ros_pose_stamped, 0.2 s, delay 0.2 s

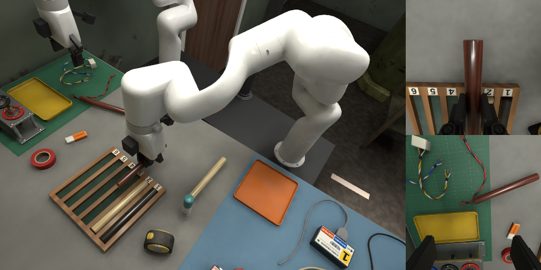R 490 -355 189, 0 0 -100, 0 100 0, 89. L 544 26 89, -1 0 -100, -3 100 0, 19. Camera 805 327 705, -55 -30 -78, -62 77 14
right_pose: {position: {x: 0.4903, y: -0.3548, z: 0.1889}, orientation: {x: 0.000, y: 1.000, z: -0.001, w: 0.001}}
right_gripper: {position: 0.0890}
left_pose: {position: {x: 0.5439, y: 0.0263, z: 0.0887}, orientation: {x: 0.014, y: -1.000, z: 0.001, w: 0.004}}
left_gripper: {position: 0.0187}

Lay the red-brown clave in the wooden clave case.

right_pose: {position: {x: 0.4904, y: -0.3548, z: 0.1889}, orientation: {x: 0.000, y: 1.000, z: -0.001, w: 0.000}}
left_pose: {position: {x: 0.6389, y: 0.0221, z: 0.0800}, orientation: {x: 0.006, y: -1.000, z: 0.002, w: 0.001}}
left_gripper: {position: 0.0091}
